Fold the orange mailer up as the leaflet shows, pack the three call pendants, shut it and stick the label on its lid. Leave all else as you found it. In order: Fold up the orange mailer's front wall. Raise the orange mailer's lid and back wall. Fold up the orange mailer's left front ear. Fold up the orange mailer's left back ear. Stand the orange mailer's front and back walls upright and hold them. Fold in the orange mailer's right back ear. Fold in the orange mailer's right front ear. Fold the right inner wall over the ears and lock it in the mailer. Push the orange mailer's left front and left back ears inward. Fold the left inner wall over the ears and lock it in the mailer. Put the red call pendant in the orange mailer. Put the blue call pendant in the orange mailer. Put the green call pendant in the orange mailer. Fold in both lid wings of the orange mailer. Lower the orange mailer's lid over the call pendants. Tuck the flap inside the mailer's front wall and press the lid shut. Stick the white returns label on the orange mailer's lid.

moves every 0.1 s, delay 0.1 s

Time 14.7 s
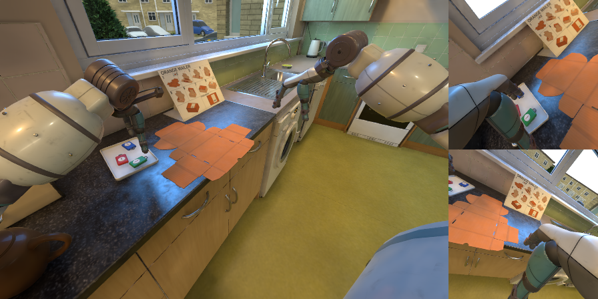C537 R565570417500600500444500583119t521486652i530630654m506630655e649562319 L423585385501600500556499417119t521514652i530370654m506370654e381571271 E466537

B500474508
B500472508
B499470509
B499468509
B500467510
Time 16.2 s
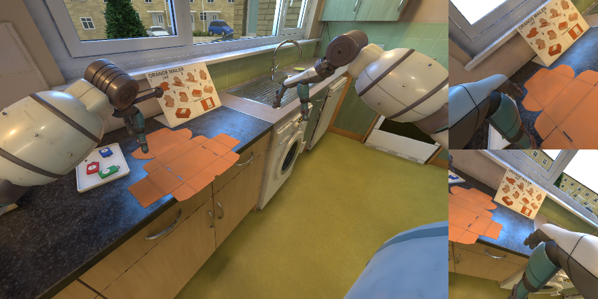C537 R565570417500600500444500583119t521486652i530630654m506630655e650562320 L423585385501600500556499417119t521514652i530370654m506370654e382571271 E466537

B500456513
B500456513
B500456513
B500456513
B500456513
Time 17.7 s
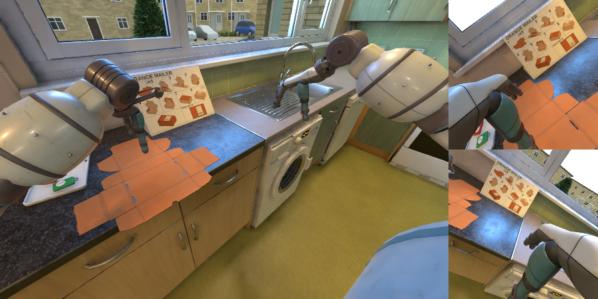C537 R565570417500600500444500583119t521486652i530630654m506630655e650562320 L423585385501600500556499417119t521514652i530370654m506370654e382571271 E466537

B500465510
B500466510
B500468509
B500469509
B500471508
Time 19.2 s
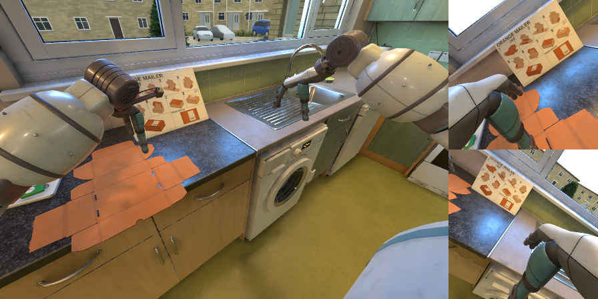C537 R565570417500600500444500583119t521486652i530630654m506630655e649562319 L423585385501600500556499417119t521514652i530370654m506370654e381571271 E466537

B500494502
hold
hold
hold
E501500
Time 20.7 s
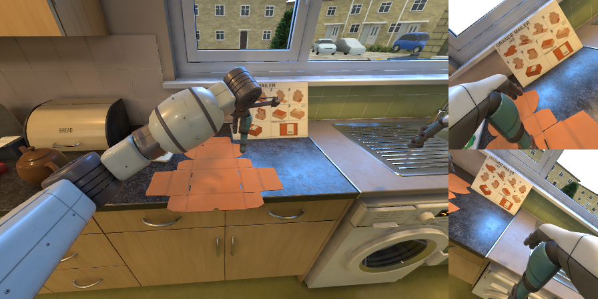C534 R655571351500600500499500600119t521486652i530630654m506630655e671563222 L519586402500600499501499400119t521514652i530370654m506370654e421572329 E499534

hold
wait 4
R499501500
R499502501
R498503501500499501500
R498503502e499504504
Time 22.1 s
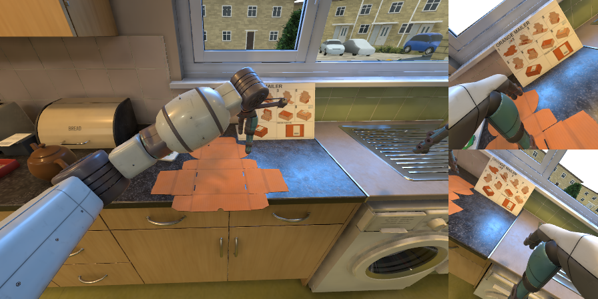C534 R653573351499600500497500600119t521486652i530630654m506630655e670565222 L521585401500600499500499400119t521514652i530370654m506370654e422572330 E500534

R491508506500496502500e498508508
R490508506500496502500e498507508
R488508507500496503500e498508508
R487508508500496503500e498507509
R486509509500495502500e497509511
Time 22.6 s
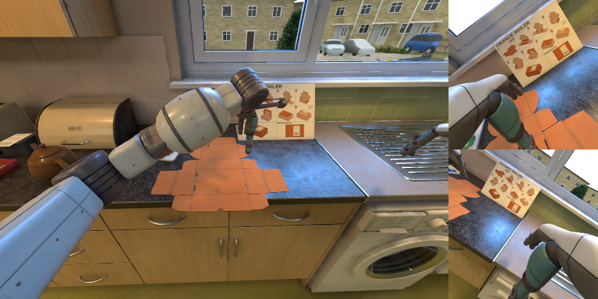C534 R648577354495600499490500600119t521486652i530630654m506630655e669569226 L521585401500600499500499400119t521514652i530370654m506370654e422572330 E500534

R484508510500495502500e497508512
R482508510500494503500e496510513
R481509511500494503500e496510513
R480508512501494502500e496508515
R478507512501494502500e496507516
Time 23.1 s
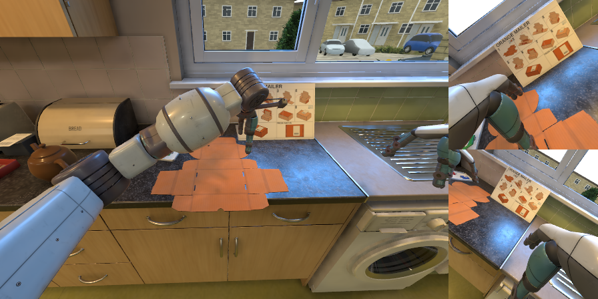C534 R639582359491600498480500598119t521486652i530630654m506630655e667573233 L521586401500600499500499400119t521514652i530370654m506370654e422572330 E500534

R476506513500493502500
R475505514501492503500
R474505514501492502500e495506519
R473505514501492502500e495505518
R472502514501492501500e495501520
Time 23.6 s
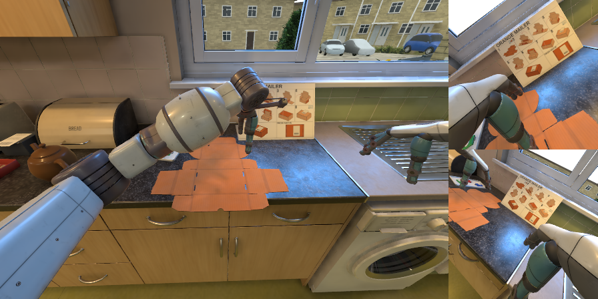C534 R627585365488599498469499595119t521486652i530630654m506630655e665575242 L521585401500600499500499400119t521514652i530370654m506370654e422572330 E500534

R470501514501492502500e494502521
R470500514501492501500e494501521
R470500514501492501500e494499522
R470499513501491500500e494497522
R470498512501491500500e494496522
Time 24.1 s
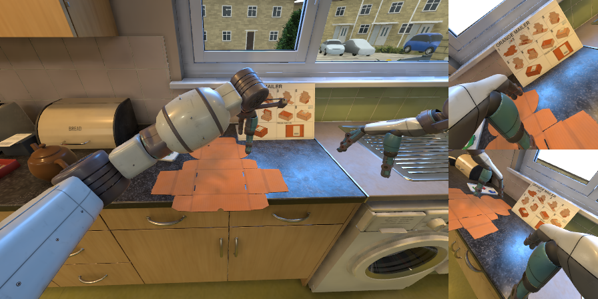C534 R613586372487599497456497590119t521486652i530630654m506630655e662576253 L521586401500600499500499400119t521514652i530370654m506370654e422572330 E500534

R470496512502492500500e494495521
R471496512502492500500e494494521
R471495511501492500500e494493521
R473495510501492499500e494491521
R473495509501492499500e494490520
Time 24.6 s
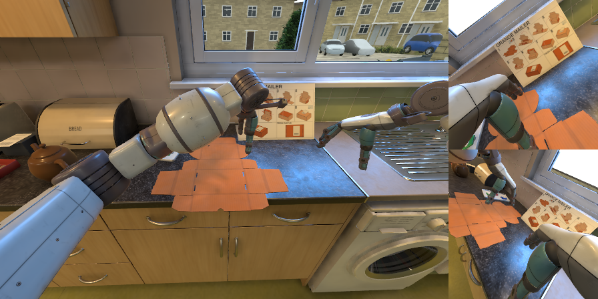C534 R597583379489599497442496581119t521486652i530630654m506630655e658573264 L521586401500600499500499400119t521514652i530370654m506370654e422572330 E500534

R474494509502492499500e495489518
R475493508502493498500e495489517
R477493507502493498500e495489516
R479494506501493498500e494488517
R480495506501494498500e495488515
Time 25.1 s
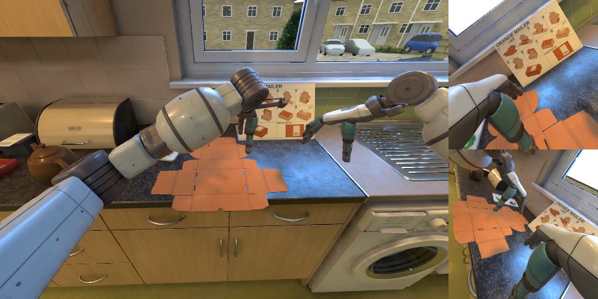C534 R585580383492600498432496573119t521486652i530630654m506630655e656567273 L521585401500600499500499400119t521514652i530370654m506370654e422572330 E500534

R482494505501495498500e495488514
R484494505501495498500e496488512
R485494504501495498500e496489511
R486495504501496498500e496490510
R488495503501496498500e496490509
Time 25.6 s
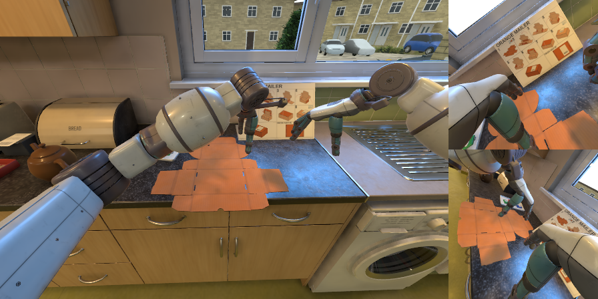C534 R577577385496600499425498567119t521486652i530630654m506630655e653561280 L521585401500600499500499400119t521514652i530370654m506370654e422572330 E500534

R490496503501496498500e497491507
R491496502e497491507
R492497502500498499500e498492505
R494496501501498499500e498493505
R495498501501498499500e498495504
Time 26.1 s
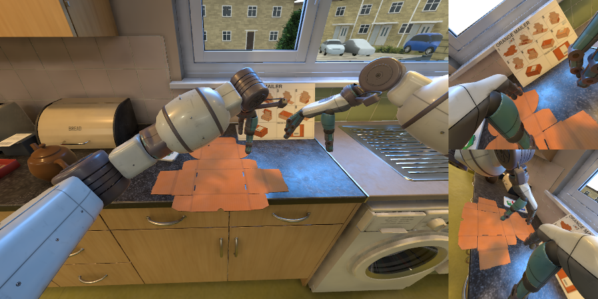C534 R572576386499600500422500563119t521486652i530630654m506630655e652557283 L521586401500600499500499400119t521514652i530370654m506370654e422572330 E500534

R496499501e499498502
R498499501500499500500e499497502
R499500500
hold
hold
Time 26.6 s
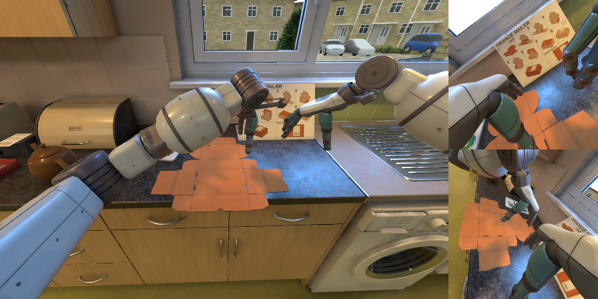C534 R571576386500600500421500562119t521486652i530630654m506630655e651556284 L521586401500600499500499400119t521514652i530370654m506370654e422572330 E500534

hold
Lm500501500
Li498500500m500515501
Li495500500m500553484
Li493500499m502570455
Li494500499m503554446
Lm502523460
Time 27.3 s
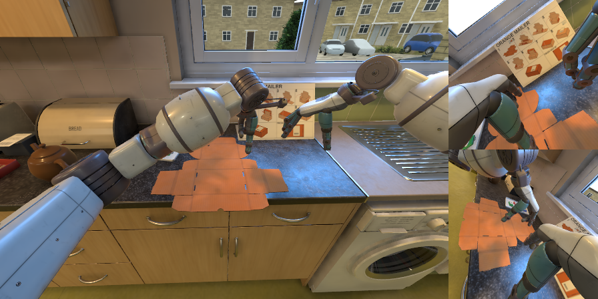C534 R571576386500600500421500562119t521486652i530630654m506630655e651556284 L521586401500600499500499400087t521514652i523371653m507441614e422572330 E500534

hold
Lm500502492
Lm500500494
hold
hold
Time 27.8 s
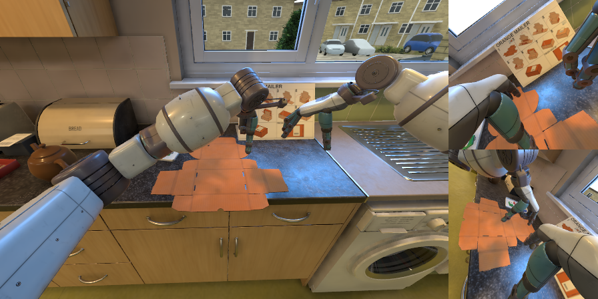C534 R571576386500600500421500562119t521486652i530630654m506630655e651556284 L521586401500600499500499400085t521514652i522371653m508446594e422572330 E500534

hold
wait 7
Rt500502501i500498501m500497500 L483502489505503496500t500497501i500510502
R497501501500499499500t500506501i500494501m500494500 L467504478509507492500t500494501i500513502
R483505507500493499500t500509501i500491501m500491500 L454507470512509490500t500491501i500515501
R466509514500487499500t500510501i500490500m500490500 L454505470512509489500t500490500i500512500e428528460
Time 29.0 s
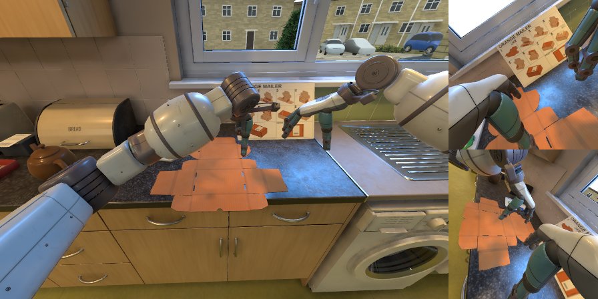C534 R571576387500600500421500561114t521491653i530625655m506626654e649556286 L513587396507600507495507400075t522509653i522382654m508446593e404580322 E500534

R459515519500483500500t500510500i500490500m500489500 L455507471512509489500t500490500i500511500e428525454
R460517521500482500500t500511500i500490500m500489500 L456508473512509489500t500490500i500510500e430522448
R461516520500482500500t500511500i500490500m500489500 L457508471512509489500t500489500i500511500
R460514519500483500500t500511500i500490500m500489500 L457507470512510489500t500489500i500511500
R459514518500483500500t500511500i500489500m500489500 L457507470511510490500t500489500i500505500
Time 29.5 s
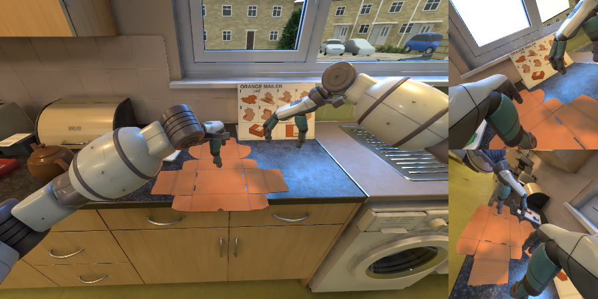C534 R549584397500600500405500532077t522509653i530607655m506607654e633562303 L490590381529592527483533407047t522491653i522401654m508446593e371590296 E500534

R459515518500483499500t500510500i500489500m500489500e460505533 L459509471511509490500t500489500i500505500
R460517518500484499500t500510500i500490500m500490500e460503531 L466510470510507491500t500489500
R461518518500486499500i500496500m500495500e460503528 L474513467508507492500t500495500i500508500m500500499
R461519516500488500500t500502500i500497500m500496500e461505524 L482514465506506493500t500502500i499500500m501500500
R461519515501489500500t500502500e461505522 L489515464505505495500t499500500i499500500
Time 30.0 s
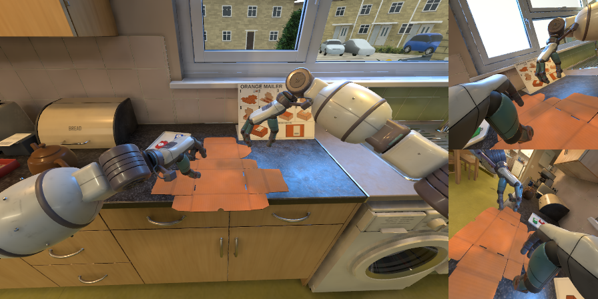C534 R531591405501600499400501508053t522521653i530595655m506595654e613564318 L476593368544582537478549416032t522479653i522408654m508446592e349591265 E500534

R461521514501491500500t500503499i500495499e463506519 L496518463504503496500t500498500i500502500m500500501
R462523513501494500500t500501500i500499500e464507517 L503520462503502498500t501487498i502513498m500500498
R462524512500497500500e466508514 L509522460t500499500i500499500m499500500
R465524510t500499500e471508510 L512519462t500500501m500500501
R477518506 L509514475i499493501
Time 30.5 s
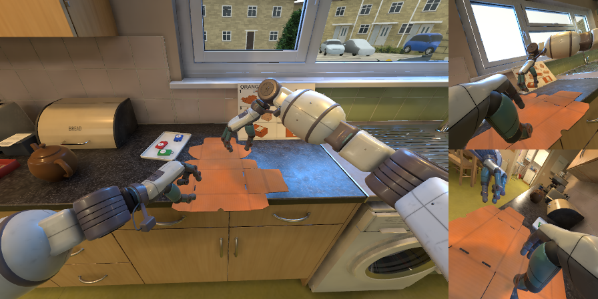C534 R512602412500600499400500496050t521522653i530593655m506593654e595568326 L477603349549578539477555420026t522475653i522412654m508446592e345595250 E500534

L504505490t500501500
hold
hold
hold
R499519496 L499514503
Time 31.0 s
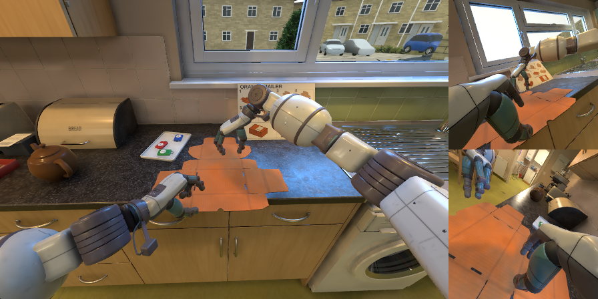C534 R508606413500600500400500497050t522522653i530593655m506593655e593568327 L478605345549578539477555419030t521477653i522407655m509446593e345596248 E500534

R497535493 L499527505
R498536494 L500536504499501499500e504513490
R500517499 L500533505e504511492
R501508500 L500521508500500500500
R500510500 L499509514
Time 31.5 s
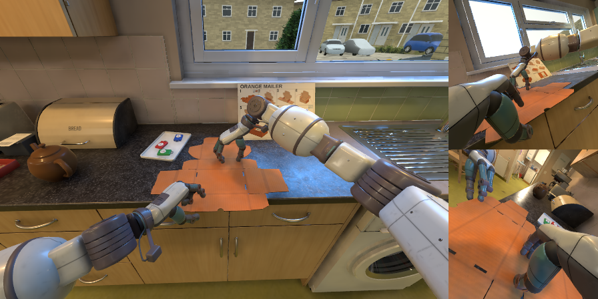C534 R507616411500600500400500497050t522522653i530593655m506593654e594574325 L478618347550578538477554419030t521477653i522407655m509446593e347602245 E500534

L499500519
R501510501 L499499519
Ri501501500 L500489515
R501510500 L500476511
Rt499501501i501501500 L500467509
